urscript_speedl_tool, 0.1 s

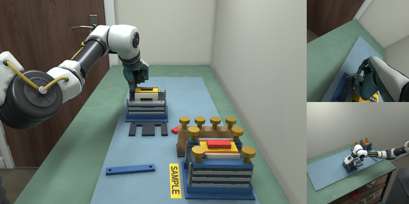R -69 319 792, 9 100 -3, 9 3 100, 6, tips 17 31 107, 18 60 109, 6 45 63, -10 43 56, -22 42 51. Base. Camera 398, -1 41 91, 100 1 0

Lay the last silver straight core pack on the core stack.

speedl(in_tool([-0.005, -0.006, 0.012, 0.06, 0.01, 0.07]), a=5)
rq_move(255)
set_thumb([0.000, 0.000, 0.000])
set_index([0.000, 0.000, 0.000])
set_middle([0.000, 0.000, 0.000])
set_ring([0.000, 0.000, 0.000])
set_little([0.000, 0.000, 0.000])
set_base([0.000, 0.000, 0.00])
